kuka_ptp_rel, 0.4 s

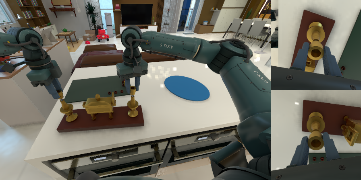R joints 99 40 -85 100 -82 98 -122, 458 -159 201, 1 0 -100, -6 100 0, 29. L joints 110 24 -108 73 -70 87 123, 550 140 201, 0 0 -100, 98 -21 0, 29. Torso joints 446. Base. Head -22 38. Camera 109 -32 486, 73 -29 -62, -37 -93 0

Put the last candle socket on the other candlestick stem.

R: PTP_REL {A1 -0.76, A2 0.08, A3 -0.57, A4 0.79, A5 -1.34, A6 -0.80, A7 0.43}
R: GRIP(0.2)
L: PTP_REL {A1 -0.65, A2 0.26, A3 -0.27, A4 0.61, A5 -0.48, A6 -0.85, A7 0.26}
L: GRIP(0.2)
